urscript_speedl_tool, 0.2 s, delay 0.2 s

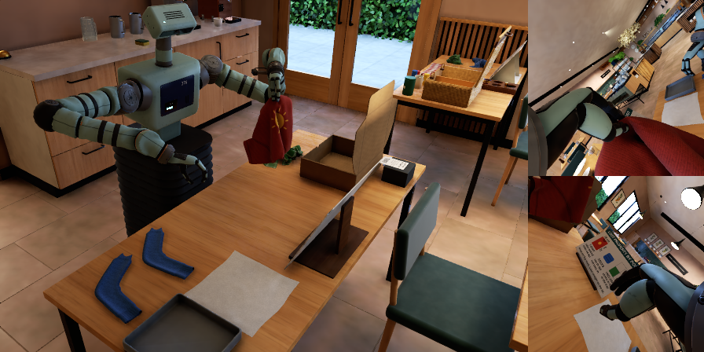R -201 707 1187, 33 94 -3, 94 -33 -7, 29, tips 13 19 105, 18 60 106, 4 60 105. L 52 526 1470, 5 85 -53, -8 53 85, 0, tips 14 -28 104, 18 -42 105, 3 -40 105. Base. Camera 968, 1 50 87, 100 -2 0

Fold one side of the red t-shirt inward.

speedl(in_tool([0.000, 0.000, 0.000, 0.00, 0.00, 0.00]), a=5) # right
rq_move(164) # right
set_thumb([0.000, 0.000, 0.000]) # right
set_index([0.000, 0.000, 0.000]) # right
set_middle([0.000, 0.000, 0.000]) # right
speedl(in_tool([0.021, 0.014, 0.014, -0.07, -0.07, -0.11]), a=5) # left
rq_move(255) # left
set_thumb([0.000, 0.000, 0.000]) # left
set_index([0.000, 0.000, 0.000]) # left
set_middle([0.000, 0.000, 0.000]) # left
set_base([0.000, 0.000, 0.00])
